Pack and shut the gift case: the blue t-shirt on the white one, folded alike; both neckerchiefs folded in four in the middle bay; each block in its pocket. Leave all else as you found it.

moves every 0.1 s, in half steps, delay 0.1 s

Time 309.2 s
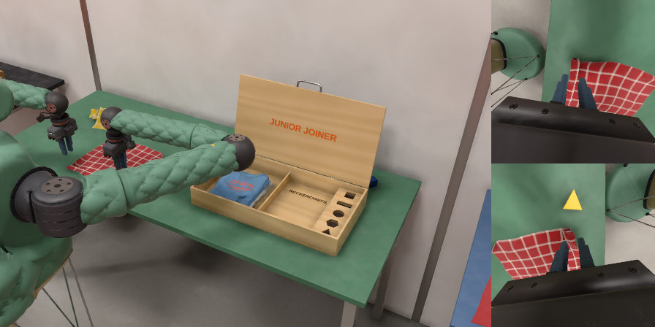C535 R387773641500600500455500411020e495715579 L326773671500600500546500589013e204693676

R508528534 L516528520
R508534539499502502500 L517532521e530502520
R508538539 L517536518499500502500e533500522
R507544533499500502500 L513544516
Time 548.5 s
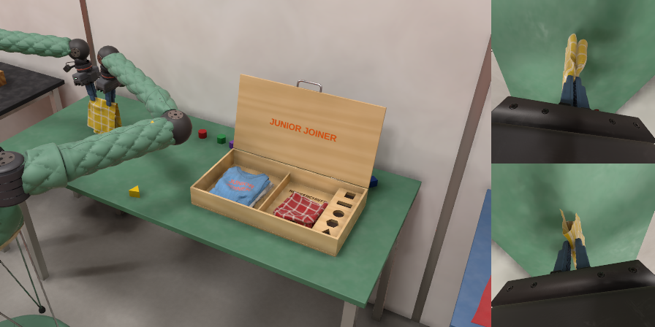C535 R362745719486599508451500413011e442711614 L342745731515599492549500587003e208676726

hold
hold
R501498496502500504500 L501496496
R499498497504500508500 L501492496
R501500498507500512500 L501488496
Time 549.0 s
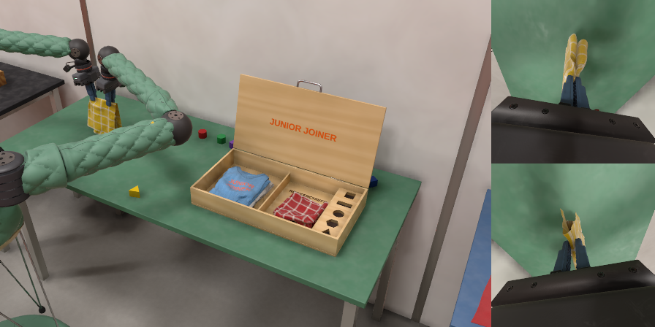C535 R362745719482598510451500413011e443713613 L342744730515599492549500587003e208676726

R499502497508500513500 L501486498
R499502497511500517500 L501486498
R496500499511500519500 L499484497
R497502501511500519500 L499484497e513498502
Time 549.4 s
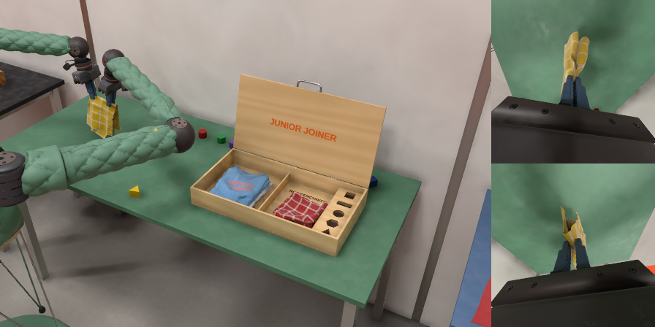C535 R361746720470594517451500413011e446719608 L342742731515599492549500587003e208675726

R496500499509500518500 L499484497e513498502
R496500499509500518500 L501484498e513498502
R496500499512500518500 L499484497
R496502499512500518500e505536482 L499484497
